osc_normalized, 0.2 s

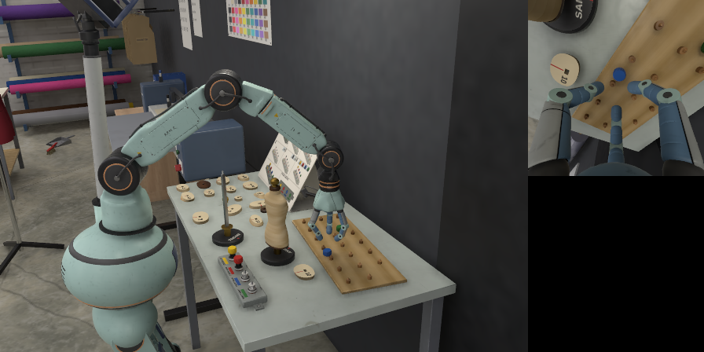R 544 -214 88, -1 0 -100, 100 -2 -1, 40, tips 0 -28 146, 24 14 146, -24 15 146. Base. Camera -75 -1384 782, 32 88 -35, 93 -35 -5

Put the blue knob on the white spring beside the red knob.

[0.015, 0.054, -0.084, -0.001, -0.003, 0.016, 0.44, 0.000, 0.000, 0.000, 0.000, 0.000, 0.000, 0.000, 0.000, 0.000, 0.000, 0.000, 0.000]
